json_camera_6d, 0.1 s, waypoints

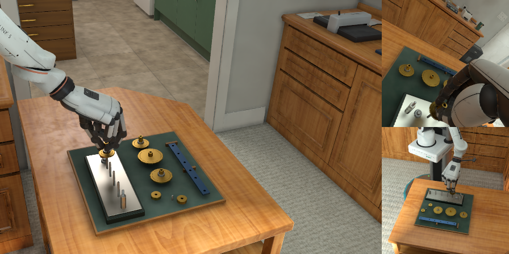R -235 45 1159, 0 83 55, 99 -9 14, 0, tips 21 56 176, 34 78 178, 8 75 177, -15 60 80, -31 59 72. Base. Camera 792, 7 -85 -53
{"arm": {"position": [-0.235, 0.045, 1.159], "rotation": [-0.164, -0.547, 0.821, 0.986, -0.088, 0.139], "gripper": 0.000, "thumb": [0.021, 0.056, 0.176], "index": [0.034, 0.078, 0.178], "middle": [0.008, 0.075, 0.177], "ring": [-0.015, 0.060, 0.080], "little": [-0.031, 0.059, 0.072]}, "base": [0.000, 0.000, 0.000]}

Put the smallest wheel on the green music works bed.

{"arm": {"position": [-0.236, 0.051, 1.162], "rotation": [-0.165, -0.545, 0.822, 0.986, -0.080, 0.145], "gripper": 0.000, "thumb": [0.022, 0.064, 0.173], "index": [0.032, 0.070, 0.175], "middle": [0.008, 0.073, 0.176], "ring": [-0.014, 0.060, 0.079], "little": [-0.030, 0.059, 0.072]}, "base": [0.001, 0.000, -0.001]}
